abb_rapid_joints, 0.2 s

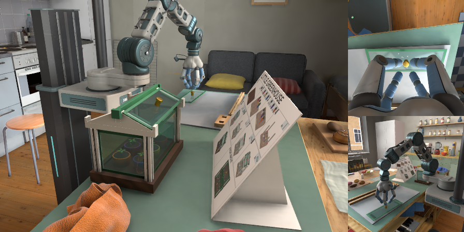R joints 0 -74 33 97 0 50 31, 339 401 875, 0 0 -100, 72 69 0, 33, tips 0 -26 157, 27 0 157, 0 26 158, -26 0 157. Torso joints 578. Base. Camera 795 -989 1234, -35 87 -35, 93 38 1
MoveAbsJ [-0.2,-74.1,32.7,97.1,0.1,50.1,30.6], vmax, fine, tool0;
g_MoveTo 33.0;
Set_thumb [0.0,-25.9,157.2];
Set_index [27.0,0.0,157.4];
Set_middle [0.0,26.1,157.6];
Set_ring [-26.2,0.0,157.3];
Set_torso [578.5];
Set_base [0.0,0.0,0.0];

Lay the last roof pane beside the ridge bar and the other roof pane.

MoveAbsJ [-0.2,-73.9,33.8,97.1,0.1,48.9,30.5], vmax, fine, tool0;
Set_thumb [0.0,-26.4,157.4];
Set_index [27.1,0.0,157.4];
Set_middle [0.0,26.2,157.5];
Set_ring [-26.3,0.0,157.3];
Set_base [0.1,0.0,0.0];
